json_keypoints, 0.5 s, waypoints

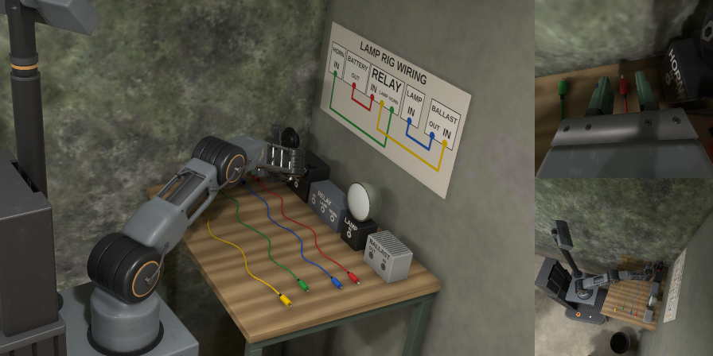R 650 363 49, 13 85 -51, 99 -14 1, 36. Base. Camera -417 -1026 951, 55 69 -47, 81 -57 10
{"arm": {"points": [634.8, 261.4, 109.8, 622.5, 367.5, 48.5, 677.9, 359.4, 48.9]}, "base": [0.0, 0.0, 0.000]}

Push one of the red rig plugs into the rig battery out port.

{"arm": {"points": [631.8, 269.8, 91.9, 618.4, 376.2, 31.1, 673.9, 368.4, 31.2]}}
